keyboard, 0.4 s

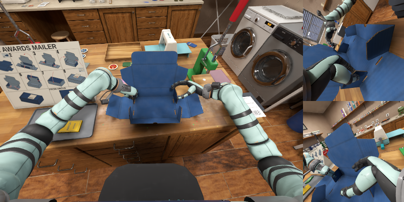R 114 404 349, -92 32 -23, -21 10 97, 60, tips 12 3 104, 17 76 105, 3 76 105. L -97 482 373, 0 97 26, -100 2 -7, 0, tips 13 -35 104, 14 -45 105, 6 -38 52. Base. Head -1 49. Camera 530, 0 81 59, 100 0 0

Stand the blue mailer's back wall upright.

R> d5 f8 w2 k9 e10 j7
